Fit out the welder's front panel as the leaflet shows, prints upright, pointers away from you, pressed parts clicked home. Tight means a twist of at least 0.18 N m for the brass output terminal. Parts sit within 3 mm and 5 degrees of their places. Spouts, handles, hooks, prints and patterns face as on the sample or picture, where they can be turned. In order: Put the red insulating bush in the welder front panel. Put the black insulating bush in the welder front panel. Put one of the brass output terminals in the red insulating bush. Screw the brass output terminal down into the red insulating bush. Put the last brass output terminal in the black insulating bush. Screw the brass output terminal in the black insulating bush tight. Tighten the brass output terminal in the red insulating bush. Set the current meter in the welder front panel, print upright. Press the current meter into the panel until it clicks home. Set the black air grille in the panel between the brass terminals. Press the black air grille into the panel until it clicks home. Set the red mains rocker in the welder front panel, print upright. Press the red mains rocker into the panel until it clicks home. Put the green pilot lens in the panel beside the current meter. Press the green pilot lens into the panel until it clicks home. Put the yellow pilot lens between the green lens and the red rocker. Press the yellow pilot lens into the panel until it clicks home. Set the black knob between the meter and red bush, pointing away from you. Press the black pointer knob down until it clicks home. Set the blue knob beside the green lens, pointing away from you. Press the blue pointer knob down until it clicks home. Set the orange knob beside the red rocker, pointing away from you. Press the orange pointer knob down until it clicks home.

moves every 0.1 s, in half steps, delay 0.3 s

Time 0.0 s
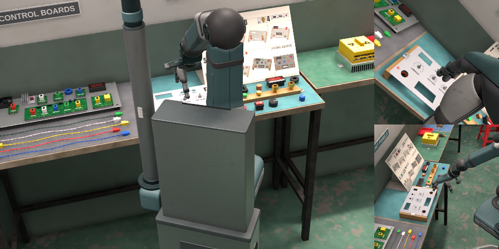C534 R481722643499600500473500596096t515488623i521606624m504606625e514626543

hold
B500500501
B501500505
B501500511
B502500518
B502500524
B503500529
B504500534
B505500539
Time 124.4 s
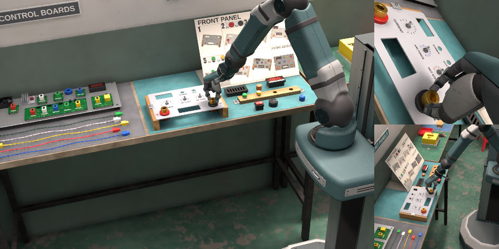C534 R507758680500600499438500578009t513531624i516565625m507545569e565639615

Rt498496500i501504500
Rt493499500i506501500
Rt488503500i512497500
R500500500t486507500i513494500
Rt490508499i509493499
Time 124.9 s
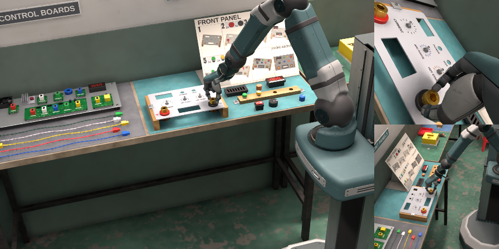C534 R507758680500600499438500578015t512527624i517569625m507545569e565639615

Rt499509499i502491499
Rt508512498i496488497
Rt511513498i493486496
Rt512509499i494490497
Ri494490497
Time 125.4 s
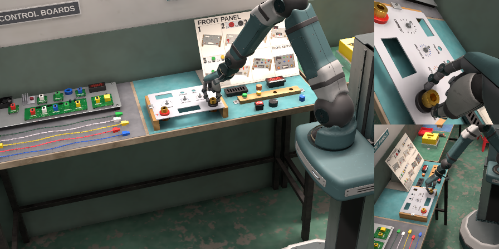C534 R507758680500600499438500578001t501536624i529560625m507545569e565639615

Rt512509498i494490496
Rt512510497i494489496
Rt513511496i494489495
Rt513512496i495488495
Rt512513495i495487495
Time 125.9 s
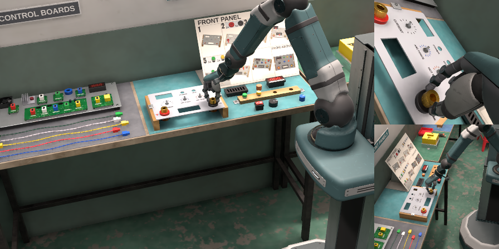C534 R507758680500600499438500578005t505534624i524563626m507545569e565639615

Rt511514495
Rt509515495i498486496
Rt502499500i498501500
Rt501496500i499504500
R500500500t500496500
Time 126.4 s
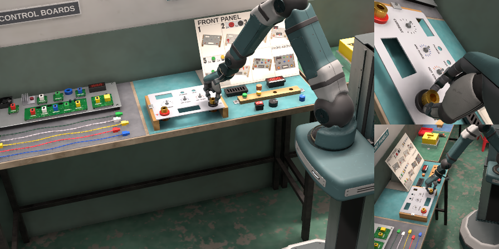C534 R507758680500600499438500578009t514531624i516565625m507545569e565640615

Rt496498500i504502500
Rt490501500i510499500
Rt485505500i513495500
Rt487507499i511493499
Rt495509499i504492499
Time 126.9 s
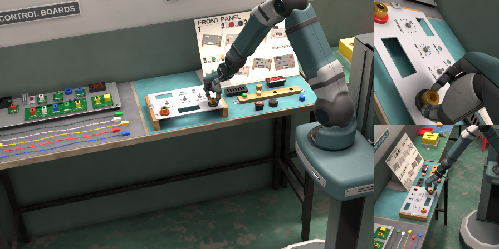C534 R507758680500600499438500578015t510527624i520569626m507545569e565640615

Rt505511499i498489498
Rt511514499i494487497
Rt513509499i494489497
hold
Ri494490496
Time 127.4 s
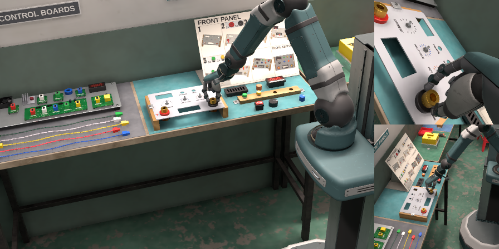C534 R507758680500600499438500578001t501537624i529560625m507545569e565640615

Rt512509498i494489496
Rt512510496i493489495
Rt513511496
Rt513513495i495488495
Ri496487495
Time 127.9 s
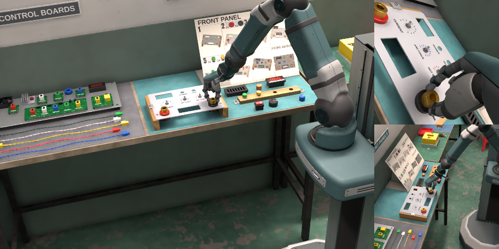C534 R507758680500600499438500578006t505533624i524563626m507545569e565639615

Rt510515495i497486496
Rt503500500i497500500
Rt501497500i499502500
Rt500496500i500504500
Rt498497499i502503499
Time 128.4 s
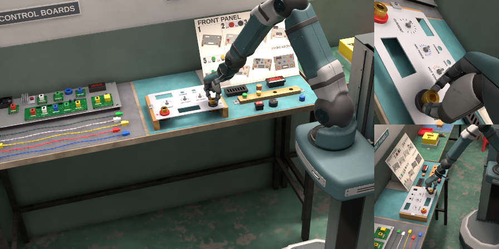C534 R507758680500600499438500578010t515531624i515566626m507545569e565640615

Rt492500500i507500500
R500500500t487504500i512496500
Rt486507500i513493500
Rt492508499i508493499
Rt501510499i500491499
